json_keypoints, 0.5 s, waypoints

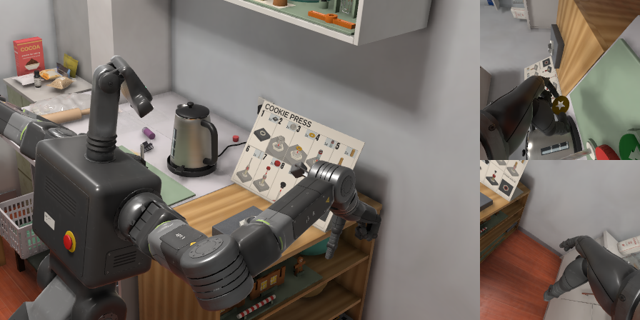R 368 -467 331, 0 0 -100, 100 0 0, 96, tips 15 -12 123, 23 106 124, 6 106 125, -10 40 66, -21 39 60. L 387 369 92, 72 21 -66, -32 95 -5, 23, tips 17 -21 106, 17 -72 108, 6 -45 64, -10 -43 57, -22 -41 52. Base. Camera -555 -1137 1114, 59 66 -47, 76 -65 4
{"right": {"points": [368.1, -467.0, 451.0, 310.1, -466.9, 331.0, 426.1, -466.9, 331.0], "thumb": [15.1, -12.3, 123.0], "index": [23.3, 105.5, 124.3], "middle": [6.1, 106.3, 125.3], "ring": [-9.7, 39.9, 66.3], "little": [-21.5, 39.0, 59.9]}, "left": {"points": [300.6, 344.0, 171.3, 380.7, 389.4, 91.4, 394.2, 349.0, 93.3], "thumb": [16.6, -20.9, 106.3], "index": [16.5, -72.4, 107.8], "middle": [6.5, -44.6, 64.4], "ring": [-9.7, -42.6, 57.2], "little": [-21.7, -40.6, 52.3]}, "base": [0.0, 0.0, 0.000]}

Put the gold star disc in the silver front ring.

{"right": {"points": [369.1, -467.5, 450.4, 311.2, -467.4, 330.4, 427.2, -467.3, 330.4], "thumb": [14.9, -12.0, 123.1], "index": [22.6, 105.6, 124.3], "middle": [5.4, 106.3, 125.3], "ring": [-9.8, 39.9, 66.1], "little": [-21.3, 39.0, 59.9]}, "left": {"points": [432.6, 170.6, 205.3, 458.8, 202.4, 91.7, 475.4, 180.5, 92.8], "thumb": [16.4, -22.6, 105.7], "index": [16.8, -68.4, 106.5], "middle": [6.5, -44.6, 64.3], "ring": [-9.8, -42.8, 57.1], "little": [-21.4, -40.6, 52.3]}, "base": [-0.1, 0.1, 0.000]}
